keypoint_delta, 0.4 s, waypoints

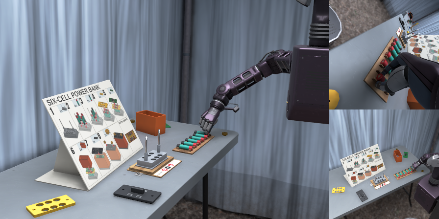R 199 486 1593, -26 96 13, -44 0 -90, 7, tips 13 25 105, 13 52 106, 5 37 61, -8 34 54, -18 33 49. Base. Camera 505, 1 23 97, 100 -3 0

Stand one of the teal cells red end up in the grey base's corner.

R500492500496499494502499506t501505499i501496499m500500500r500501499l500500500 B500500500
